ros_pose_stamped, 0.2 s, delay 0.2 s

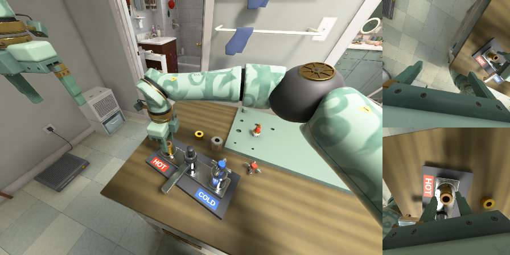R 466 116 88, 1 -1 -100, 99 -16 1, 44. L 436 369 272, 0 0 -100, 0 -100 0, 110. Base. Camera 181 7 441, 73 6 -69, 8 -100 0
right_pose: {position: {x: 0.4660, y: 0.1158, z: 0.0883}, orientation: {x: 0.762, y: 0.648, z: 0.001, w: 0.006}}
right_gripper: {position: 0.0436}
left_pose: {position: {x: 0.4360, y: 0.3687, z: 0.2723}, orientation: {x: 1.000, y: 0.000, z: 0.000, w: 0.000}}
left_gripper: {position: 0.1100}
base: {forward: 0.0000, left: 0.0000, turn_left: 0.000}

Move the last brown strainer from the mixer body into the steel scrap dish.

right_pose: {position: {x: 0.4663, y: 0.1163, z: 0.0935}, orientation: {x: 0.762, y: 0.648, z: 0.001, w: 0.006}}
right_gripper: {position: 0.0000}
left_pose: {position: {x: 0.4359, y: 0.3686, z: 0.2724}, orientation: {x: 1.000, y: 0.000, z: 0.000, w: 0.000}}
base: {forward: -0.0001, left: 0.0000, turn_left: 0.000}
